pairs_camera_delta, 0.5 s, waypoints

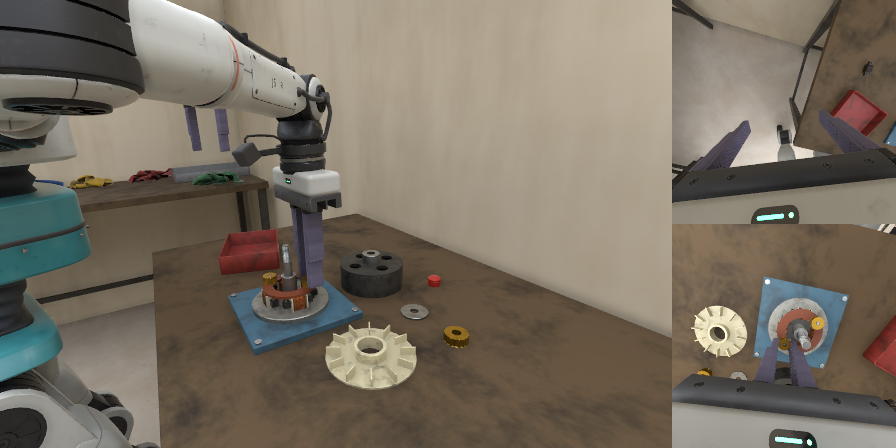R -39 80 535, 5 96 29, -51 -22 83, 20. L -348 -214 947, 5 96 29, 78 14 -61, 128. Base. Camera 292, -5 -96 -29

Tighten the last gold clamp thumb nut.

R: position x=+0 y=+1 z=-4 rotation rx=+2.8 ry=+56.6 rz=+17.1 grip=-20 | L: position x=+0 y=+0 z=+0 | base forward=+0 left=+0 turn_left=+0.0
